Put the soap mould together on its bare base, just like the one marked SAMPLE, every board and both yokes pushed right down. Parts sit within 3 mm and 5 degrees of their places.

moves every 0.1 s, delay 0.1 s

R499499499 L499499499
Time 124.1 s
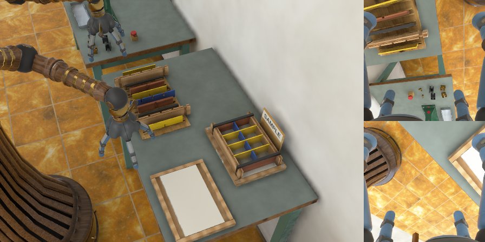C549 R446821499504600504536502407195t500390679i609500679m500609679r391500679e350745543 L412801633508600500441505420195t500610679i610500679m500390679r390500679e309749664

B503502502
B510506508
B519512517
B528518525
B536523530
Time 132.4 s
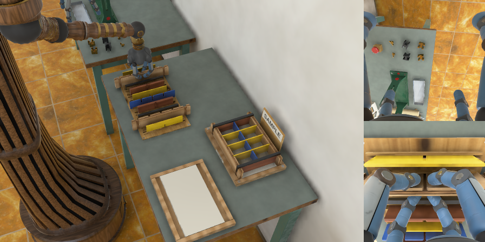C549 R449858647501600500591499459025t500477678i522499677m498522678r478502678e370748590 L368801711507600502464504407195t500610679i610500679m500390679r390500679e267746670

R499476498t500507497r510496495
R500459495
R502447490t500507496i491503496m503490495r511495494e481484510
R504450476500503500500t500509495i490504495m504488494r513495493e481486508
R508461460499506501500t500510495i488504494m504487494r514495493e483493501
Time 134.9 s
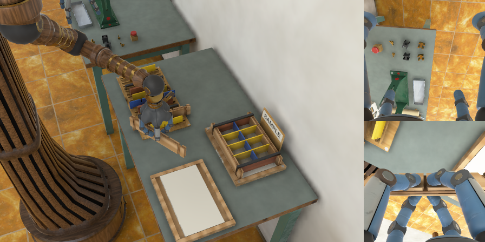C549 R475830518500600500510500401024t500478678i522499678m498521677r479501678e391756581 L367801711508600502464504407195t500610679i610500679m500390679r390500679e267746670

R512499441499515500500
R512499442500514500500e540511473
R512499442500513499500
R512500441499513499500
R512504442499512499500
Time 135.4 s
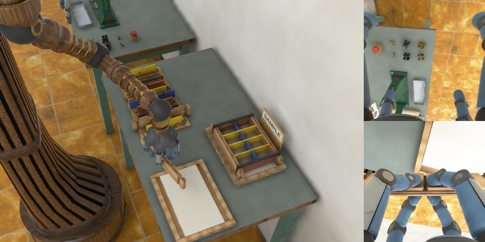C549 R482830486500600500483500402024t500478678i522499678m499521677r479501678e414762567 L367801711508600502464504407195t500610679i610500679m500390679r390500679e267746670

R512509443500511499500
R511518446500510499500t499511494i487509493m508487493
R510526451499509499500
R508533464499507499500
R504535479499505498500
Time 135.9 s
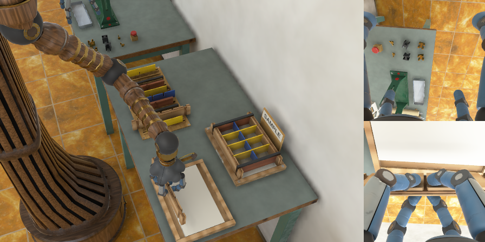C549 R487840457499600500463500407024t500478678i522499678m499521677r479501678e433765546 L367801711508600502464504407195t500610679i610500679m500390679r390500679e267746670

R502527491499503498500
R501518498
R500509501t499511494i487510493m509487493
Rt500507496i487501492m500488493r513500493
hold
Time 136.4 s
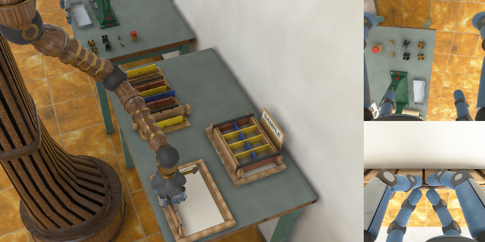C549 R488851453500600500460500409018t500481676i521499677m499519677r480500677e434768540 L367801711507600502464504407195t500610679i610500679m500390679r390500679e267746670

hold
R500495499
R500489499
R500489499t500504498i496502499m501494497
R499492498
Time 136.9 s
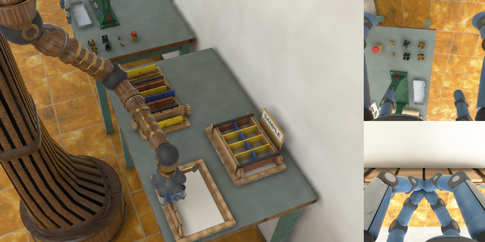C549 R489848453500600500460500409006t500486674i511499671m500511672r489499673e434767541 L367801711507600502464504407195t500610679i610500679m500390679r390500679e267746670

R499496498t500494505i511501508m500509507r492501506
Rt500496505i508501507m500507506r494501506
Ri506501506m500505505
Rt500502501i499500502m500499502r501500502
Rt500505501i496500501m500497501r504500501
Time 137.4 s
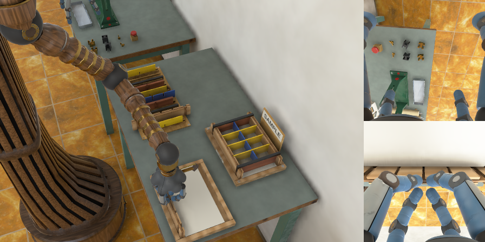C549 R488847453500600500460500408016t500482679i519500679m500518678r483500678e434767541 L367801711507600502464504407195t500610679i610500679m500390679r390500679e267746670

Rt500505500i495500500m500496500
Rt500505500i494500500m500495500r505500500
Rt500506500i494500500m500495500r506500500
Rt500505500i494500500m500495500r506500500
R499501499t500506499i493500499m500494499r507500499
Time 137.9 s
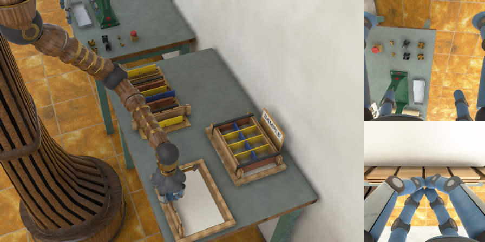C549 R488847453500600500460500408005t500488680i513500680m500513680r487500680e434767541 L367801711507600502464504407195t500610679i610500679m500390679r390500679e267746670

R499505499t500504499i495500498r505500498
R500508499t500507497i491500495m500492496r509500495
R500509498i491500495m500492496r510500495
R499509498
R499509499m500492496
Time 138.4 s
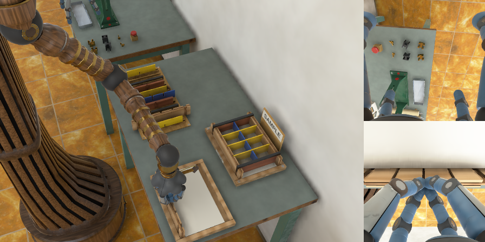C549 R489849453500600500460500408002t500490680i511501681m500512680r489500681e434767540 L367801711507600502464504407195t500610679i610500679m500390679r390500679e267746670

R499511499r508500496
Rt500509496i488499494m500489494r512499494
hold
Rt500508495
hold
